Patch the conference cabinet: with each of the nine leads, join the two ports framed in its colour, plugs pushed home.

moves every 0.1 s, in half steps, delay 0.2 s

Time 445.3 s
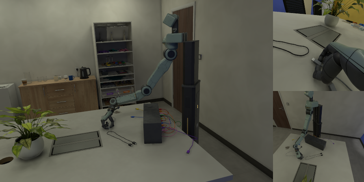C514 R424701700520593469416499445005t523537629i524570631m508552589r487548580e517622739

Rt500503498i501497497m500500497r500501497
Rt500506497i501494496m500500496r500500496
hold
Rt500506498i501493497m500500496r500500497
Rt501506499m500500496r500500497
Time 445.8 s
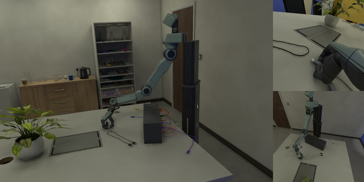C514 R424702700520593469416500445003t522539627i524569630m508552586r487549576e517622739

Rt501504500i501495499m500500496r500500497
Rt501505499i501495498m500500496r500501497
Rt501507498i501493497m500500496r500501497
R500498500t501511496i502489494r500501497
R500496500t501512495i502488493m500501497r500501497
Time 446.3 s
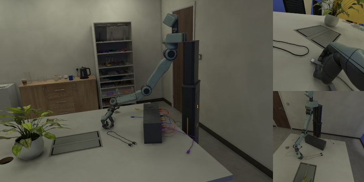C514 R424701700520593469416499445003t522539628i524568631m508553579r487549571e517622739

Rt502510497i502490495
Rt501506498i501494497m500501498r500501498
Rr499502499
Ri501493497
R500498500
